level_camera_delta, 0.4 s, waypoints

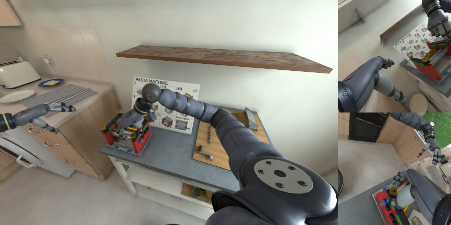R -164 402 335, -2 100 3, -96 -1 -27, 43, tips 15 18 124, 24 75 125, 6 76 126, -10 41 64, -21 39 58. L -476 352 382, 35 82 45, -50 57 -65, 96, tips 15 12 123, 21 -106 124, 4 -106 125, -13 -107 122, -28 -104 102. Base. Head -33 39. Camera 546, 0 63 78, 100 0 0

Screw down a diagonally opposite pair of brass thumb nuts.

R491500496500498500501t500500500i500500500m500500500r500499502l500500501 L489500490500498500500 B500500481 E501500
